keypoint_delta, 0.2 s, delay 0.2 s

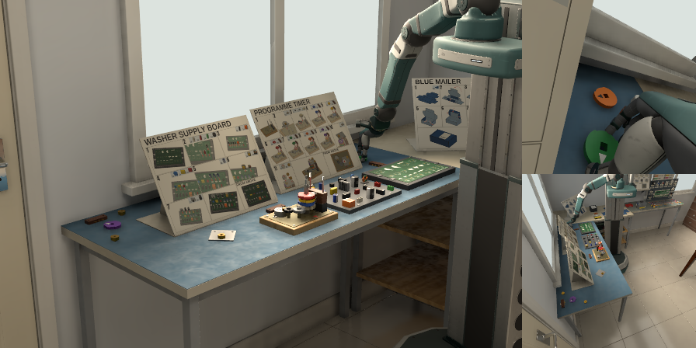R 374 828 2793, -20 98 -2, -9 0 100, 29, tips 15 16 124, 15 76 125, 6 44 71. Base. Camera 1625, 0 31 95, 100 1 0

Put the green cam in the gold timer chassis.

R501441493499499515501499484t500509499i501491499m500500495 B500500500
